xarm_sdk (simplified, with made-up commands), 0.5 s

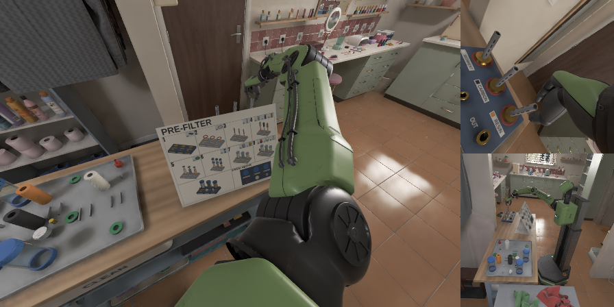R 515 -708 154, 2 -26 -97, 100 1 2, 15, tips 15 26 125, 16 68 125, 7 43 74, -10 41 66. Base. Head -49 48. Camera 102 -60 565, 44 -50 -75, -75 -66 0
arm.set_servo_cartesian([515.1, -707.6, 153.7, 179.0, 14.8, 90.3])
arm.set_gripper_position(133)
arm.move_thumb(15.0, 25.6, 124.5)
arm.move_index(15.5, 68.2, 125.5)
arm.move_middle(6.6, 43.1, 74.2)
arm.move_ring(-10.0, 40.8, 65.8)
base.move(0.0, 0.0, 0.0)
head.move(-48.7, 48.4)

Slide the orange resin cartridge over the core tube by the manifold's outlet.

arm.set_servo_cartesian([514.8, -707.5, 171.2, 179.0, 14.9, 92.8])
arm.set_gripper_position(138)
arm.move_thumb(15.1, 25.4, 124.6)
arm.move_index(15.4, 68.0, 125.4)
arm.move_middle(6.5, 43.5, 73.5)
arm.move_ring(-10.0, 40.8, 65.9)
